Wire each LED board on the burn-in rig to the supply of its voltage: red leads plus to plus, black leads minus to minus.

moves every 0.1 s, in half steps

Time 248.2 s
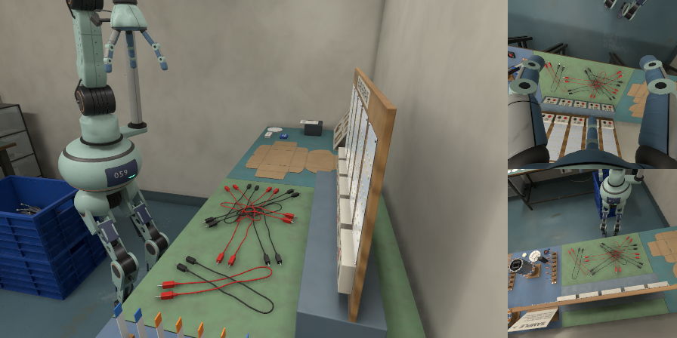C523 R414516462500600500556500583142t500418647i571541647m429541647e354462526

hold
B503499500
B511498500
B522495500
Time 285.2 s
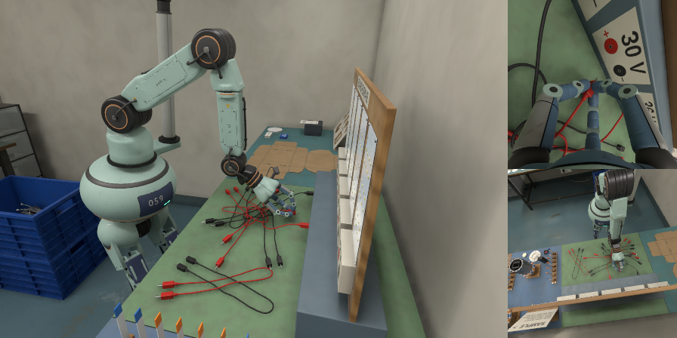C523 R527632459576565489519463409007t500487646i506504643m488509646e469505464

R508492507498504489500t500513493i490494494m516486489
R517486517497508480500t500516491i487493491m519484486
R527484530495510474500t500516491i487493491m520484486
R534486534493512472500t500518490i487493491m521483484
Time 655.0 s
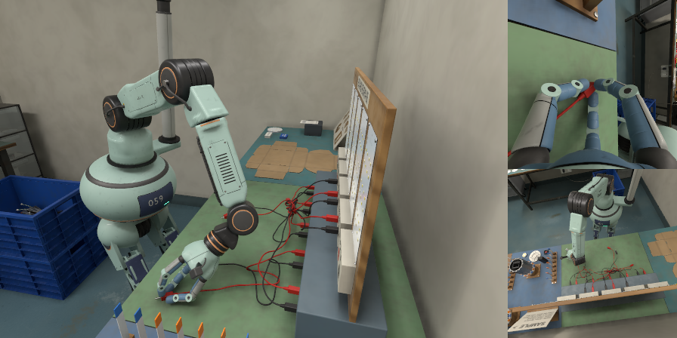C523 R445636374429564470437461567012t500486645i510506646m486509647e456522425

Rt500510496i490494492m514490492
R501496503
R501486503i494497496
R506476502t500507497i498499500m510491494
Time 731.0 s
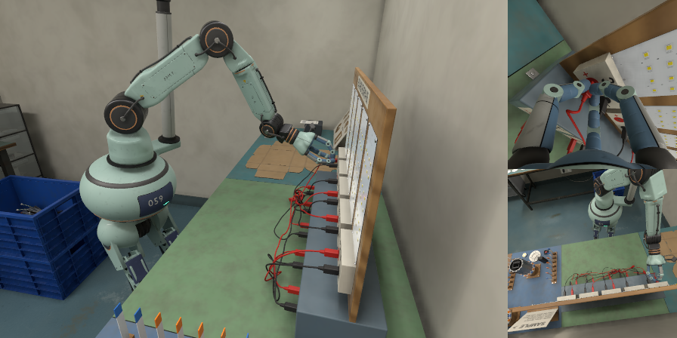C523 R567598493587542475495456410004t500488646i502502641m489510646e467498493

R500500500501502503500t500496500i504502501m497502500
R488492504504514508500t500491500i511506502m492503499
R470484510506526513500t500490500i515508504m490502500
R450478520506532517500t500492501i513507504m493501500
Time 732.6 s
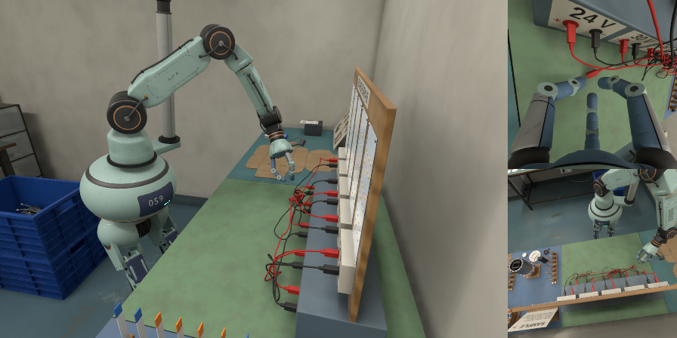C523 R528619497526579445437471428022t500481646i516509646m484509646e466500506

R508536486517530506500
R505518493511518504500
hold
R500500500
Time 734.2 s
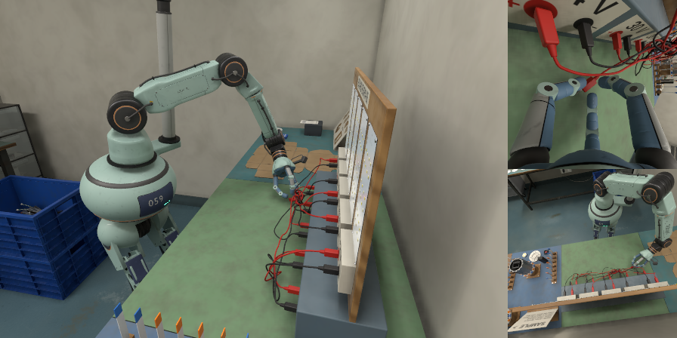C523 R530633488520559422423460450022t500481646i517509647m483509646e475523513

R501524492
R501516496t500505500i495497499m504498500
R501510498
R501508498i495497500
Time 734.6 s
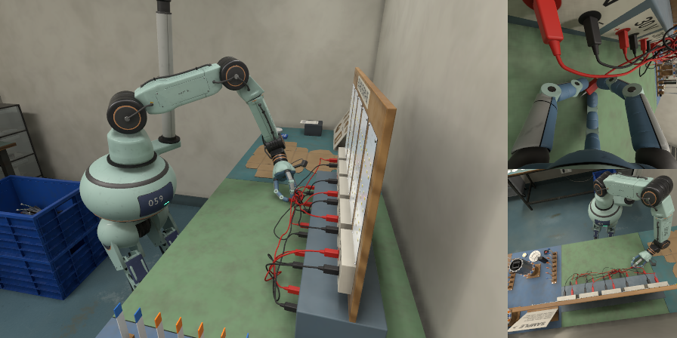C523 R530636488520559422423460450016t500485646i514508647m486508646e477526513

Rt500502500i500501500m499500500
R498508499t500502499i494497497m504497498
Rt500506497i489494493m509493495
Rt500508496i484491491m513490493
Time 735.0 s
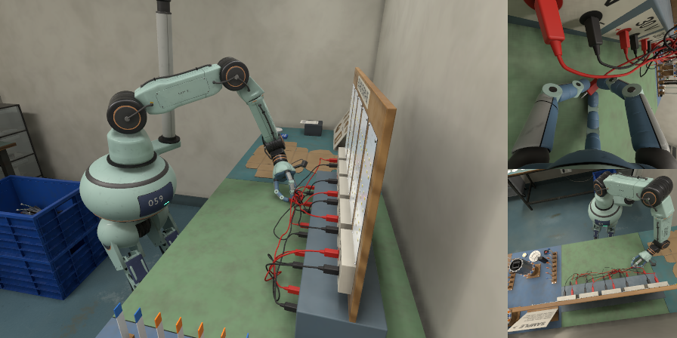C523 R530636488521558422423460450013t500487645i514508647m488509646e477526513

Rm511491493
Ri484491491
R498498499
R497492501
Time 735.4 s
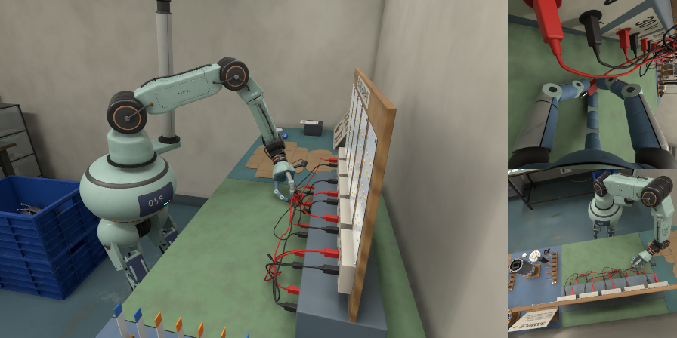C523 R530636487521559422423460450013t500487645i513507647m488508645e477526513

hold
Rt500504498i489495494m507495497
hold
hold
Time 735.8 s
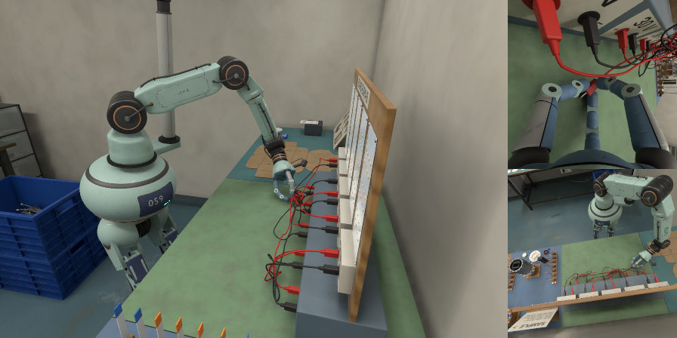C523 R530635488520559422424460450013t500486646i513507647m487508646e476525513

R499498502t500510495i484492490m513492492
R497498507t500515492i478488485m520488487
R498498512i477488484
R498498512
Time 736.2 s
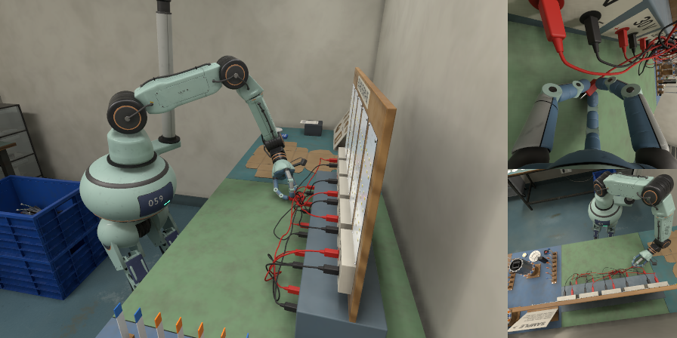C523 R529635489520559422423460450011t500488645i513507646m488508645e476525514

R496498509
R496498511
R498498512
R498498512
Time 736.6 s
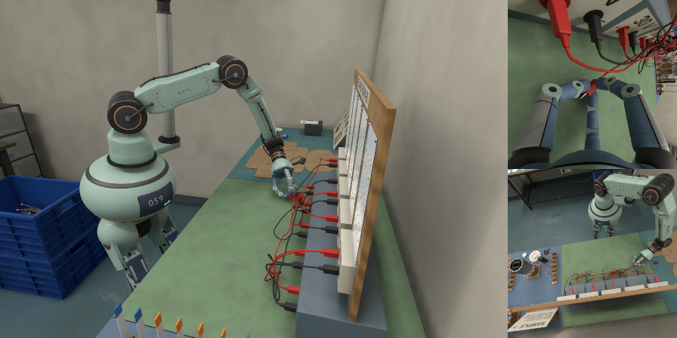C523 R529635492521559422423460450011t500488645i513507646m488508645e475525515

R496498511
R496498511
R496498511
R498498512
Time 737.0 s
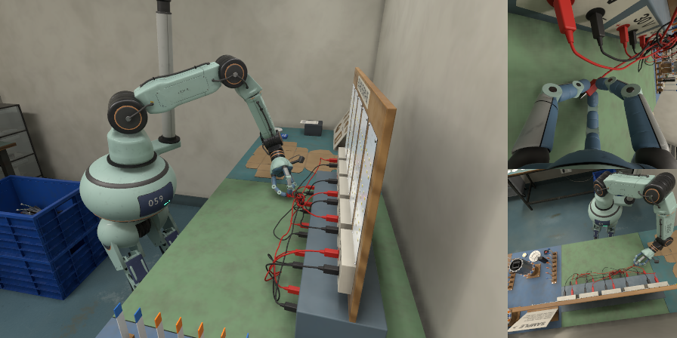C523 R528634494520559422423460450011t500488645i513507646m488508645e475524517

R498498512
R498498512t500516491i474486480m521486485
R496498511t500518489i471485477m524485482
R496498511t500520488i469483474m526483479
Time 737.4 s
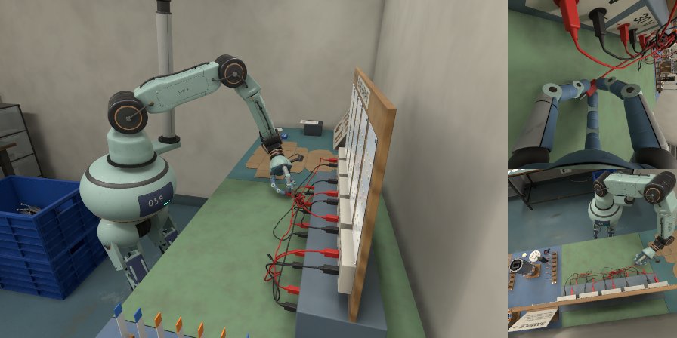C523 R527633496521559422423460450011t500488645i512507646m489508645e474524518

R495498513m526483480
R497498514
R497498514
R497498514
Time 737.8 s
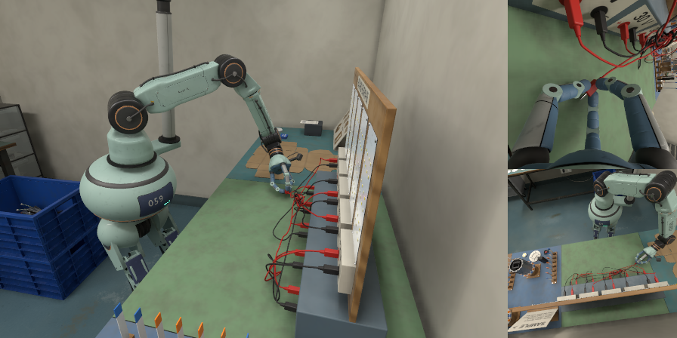C523 R526633498520559422423460450011t500488645i512507646m489508645e474524519

R497498514
R497498514
R496498516
R496498516
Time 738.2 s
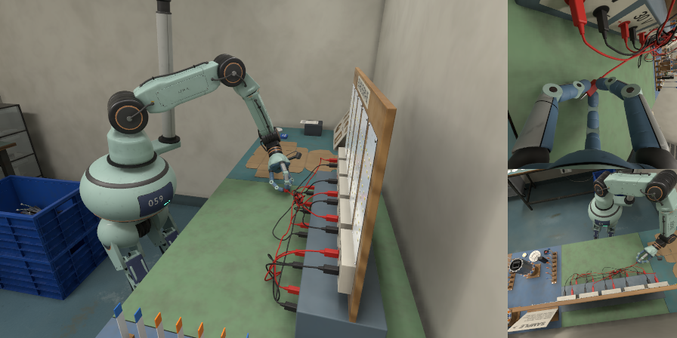C523 R526632501520558421423460450011t500488645i512507646m489508645e473524521

R497500514
R497500514
R496498516t501519489i468483473
R496498516
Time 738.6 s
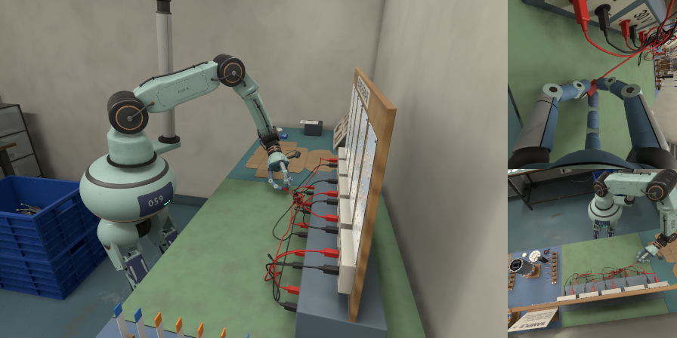C523 R525632502520558421423459450011t500489645i512508647m489508645e472524522

R496498516
R496498516
R496498516
R496498516
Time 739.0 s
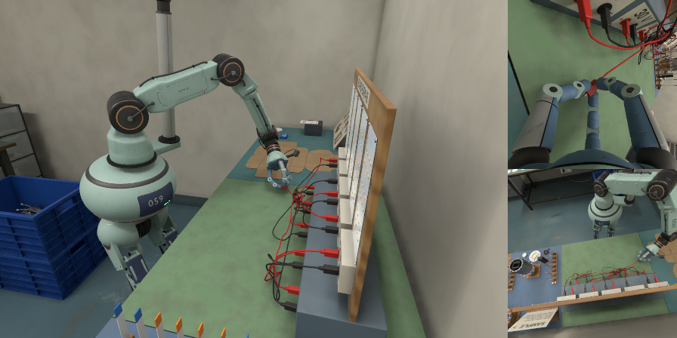C523 R524632505520558421423460450011t500489645i512508647m489508645e472524523

R498498516
R498498516t501518490i468482472m525481481
R496498516
R496498516
